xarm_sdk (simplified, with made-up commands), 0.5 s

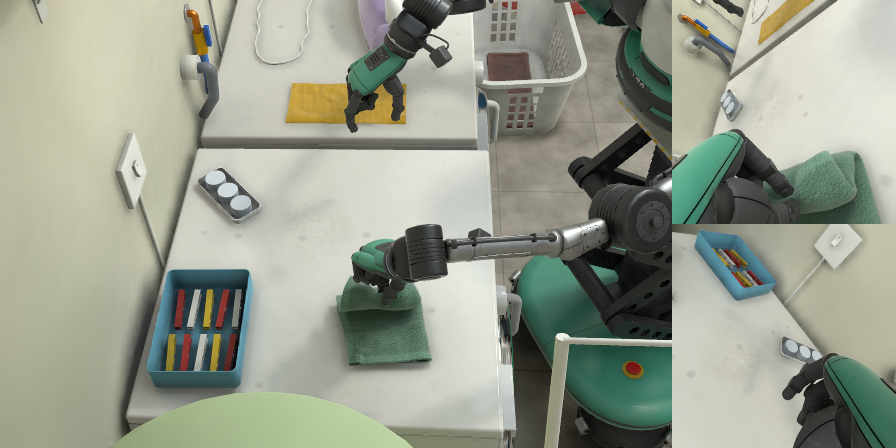R 599 -96 157, 0 0 -100, 100 0 0, 41, tips 15 8 124, 15 85 125, 6 43 74, -10 40 66, -22 39 60. L 695 203 75, 16 3 -99, -10 100 2, 0, tips 14 -39 125, 16 -56 127, 7 -45 63, -10 -43 56, -22 -42 51. Camera 965 990 1166, -17 -65 -74, -95 32 -7
right.set_servo_cartesian([598.7, -96.1, 157.4, -179.8, -0.3, 89.9])
right.set_gripper_position(361)
right.move_thumb(15.4, 8.1, 124.1)
right.move_index(15.3, 84.5, 125.0)
right.move_middle(6.2, 43.1, 74.0)
right.move_ring(-9.8, 40.0, 66.1)
right.move_little(-21.6, 38.8, 59.6)
left.set_servo_cartesian([695.0, 202.8, 75.0, 178.9, 9.4, -174.6])
left.set_gripper_position(0)
left.move_thumb(14.0, -38.7, 125.0)
left.move_index(16.2, -55.8, 126.7)
left.move_middle(6.7, -45.0, 63.1)
left.move_ring(-10.4, -43.2, 55.6)
left.move_little(-21.8, -41.7, 51.0)

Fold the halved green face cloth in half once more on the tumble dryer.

right.set_servo_cartesian([598.7, -96.5, 157.5, -179.8, -0.3, 89.9])
right.set_gripper_position(360)
right.move_thumb(15.4, 8.2, 124.1)
right.move_index(15.4, 84.7, 125.0)
right.move_middle(6.2, 43.2, 74.2)
right.move_ring(-9.9, 40.0, 66.0)
right.move_little(-21.4, 38.7, 59.5)
left.set_servo_cartesian([701.1, 227.2, 46.0, 178.2, 10.6, -174.2])
left.set_gripper_position(1)
left.move_thumb(20.3, -76.6, 104.1)
left.move_index(24.5, -15.6, 103.2)
left.move_middle(6.7, -45.1, 63.1)
left.move_ring(-10.6, -43.6, 55.3)
left.move_little(-21.3, -41.4, 51.3)
